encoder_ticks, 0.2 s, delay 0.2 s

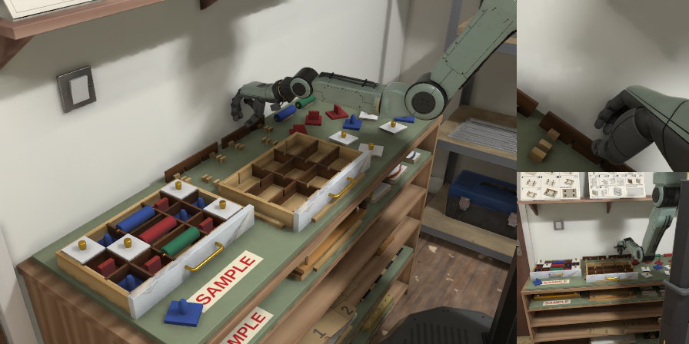R joints 17 21 70 -9 -31 11, 779 -220 80, 38 -16 -91, 84 -35 41, 19, tips 19 37 149, 31 75 150, 8 75 150, -13 48 79. Torso joints 768. Base. Camera 392 1222 777, 20 -84 -51, -97 -23 -1
2246,2292,2844,1941,1700,2169,19,19,37,149,31,75,150,8,75,150,-13,48,79,768,0,0,2048

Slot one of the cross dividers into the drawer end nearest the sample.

2244,2288,2826,1921,1720,2191,19,19,37,149,31,75,150,8,75,150,-13,48,79,768,0,0,2048
